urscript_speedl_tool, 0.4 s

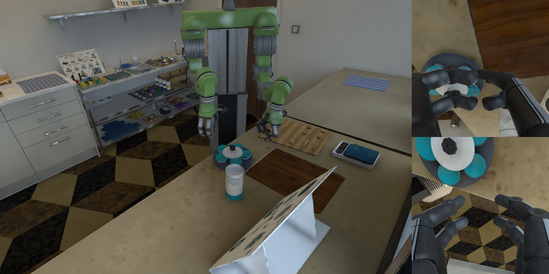R -12 576 950, 0 100 0, -39 0 -92, 41, tips 18 -28 147, 18 28 147, -18 28 147, -18 -28 147. L 260 637 964, -20 97 -10, 52 2 -85, 0, tips 0 0 147, 18 -11 108, -18 -11 108, -18 11 108. Base. Camera 759, -2 54 84, 100 5 0

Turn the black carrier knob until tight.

speedl(in_tool([-0.139, 0.117, -0.103, 0.01, -0.01, 0.95]), a=5) # right
rq_move(174) # right
set_thumb([0.000, 0.000, 0.000]) # right
set_index([0.000, 0.000, 0.000]) # right
set_middle([0.000, 0.000, 0.000]) # right
set_ring([0.000, 0.000, 0.000]) # right
speedl(in_tool([0.051, 0.144, -0.098, -0.04, 0.44, -0.12]), a=5) # left
rq_move(255) # left
set_thumb([0.000, 0.000, 0.000]) # left
set_index([0.000, 0.000, 0.000]) # left
set_middle([0.000, 0.000, 0.000]) # left
set_ring([0.000, 0.000, 0.000]) # left
set_base([0.000, 0.000, 0.000])
